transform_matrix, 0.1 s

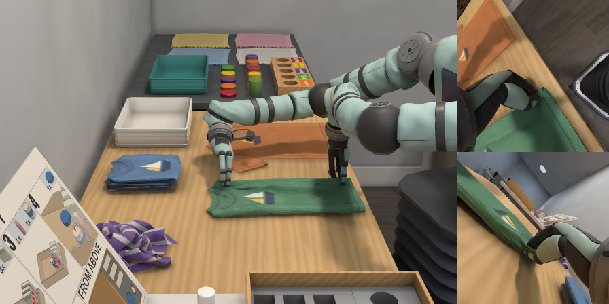R 552 -267 21, 12 48 -87, 21 84 50, 0, tips 16 36 103, 18 48 106, 6 46 105. L 281 -212 20, 1 47 -88, 3 88 47, 0, tips 15 -38 102, 18 -48 106, 3 -43 103. Base. Camera 856 1001 662, -22 -89 -40, -97 24 0
right matrix: -0.971 0.207 0.116 0.552 0.238 0.843 0.483 -0.267 0.002 0.497 -0.868 0.021; gripper: 0.000; thumb: 0.016 0.036 0.103; index: 0.018 0.048 0.106; middle: 0.006 0.046 0.105
left matrix: -1.000 0.029 0.012 0.281 0.031 0.884 0.467 -0.212 0.003 0.467 -0.884 0.020; gripper: 0.000; thumb: 0.015 -0.038 0.102; index: 0.018 -0.048 0.106; middle: 0.003 -0.043 0.103
base: 0.000 0.000 0.000

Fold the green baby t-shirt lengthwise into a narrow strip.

right matrix: -0.971 0.207 0.117 0.552 0.237 0.843 0.483 -0.266 0.002 0.497 -0.868 0.021; thumb: 0.017 0.063 0.087; index: 0.016 0.025 0.094; middle: 0.004 0.035 0.099
left matrix: -1.000 0.029 0.012 0.281 0.031 0.884 0.467 -0.212 0.003 0.467 -0.884 0.021; thumb: 0.017 -0.064 0.087; index: 0.016 -0.025 0.093; middle: 0.004 -0.035 0.099
